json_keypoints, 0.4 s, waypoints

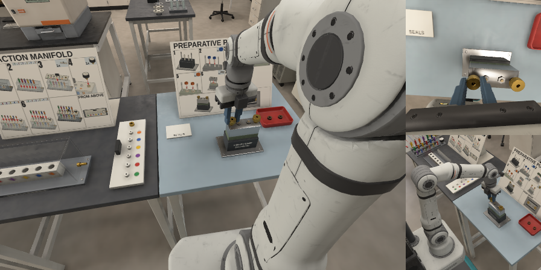R 447 -19 992, 0 0 -100, 20 -98 0, 25. Camera 2 139 1423, 67 -9 -74, -14 -99 0
{"arm": {"points": [447.0, -18.7, 1112.5, 442.4, 2.8, 992.4, 451.2, -40.9, 992.5]}}

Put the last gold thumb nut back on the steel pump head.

{"arm": {"points": [447.1, -18.8, 1112.4, 441.0, 10.0, 992.4, 452.9, -48.3, 992.5]}}
